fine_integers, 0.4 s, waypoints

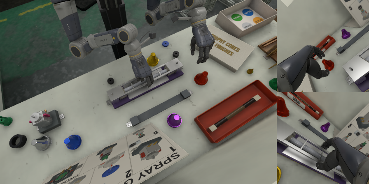R 454 45 70, 2 2 -100, 98 17 3, 57, tips 15 11 124, 24 83 126, 6 83 125, -11 43 56, -22 42 51. L 457 301 137, 26 0 -97, -97 0 -26, 50, tips 15 -14 124, 23 -79 125, 7 -79 125, -10 -40 66, -21 -39 60. Base. Camera 785 -64 697, -40 7 -92, 30 95 -5
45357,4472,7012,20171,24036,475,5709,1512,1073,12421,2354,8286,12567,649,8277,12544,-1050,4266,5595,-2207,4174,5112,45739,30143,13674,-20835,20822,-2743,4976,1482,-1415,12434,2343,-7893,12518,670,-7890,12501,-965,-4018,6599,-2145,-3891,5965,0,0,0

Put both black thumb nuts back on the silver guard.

45329,4475,7356,20181,24027,461,7265,1512,254,12421,2356,9061,12569,653,9062,12539,-1050,4216,5945,-2157,4024,5362,45738,30147,13671,-20834,20822,-2739,4965,1490,-1426,12436,2340,-7899,12515,729,-7953,12575,-971,-4021,6552,-2126,-3891,6009,1,2,-4
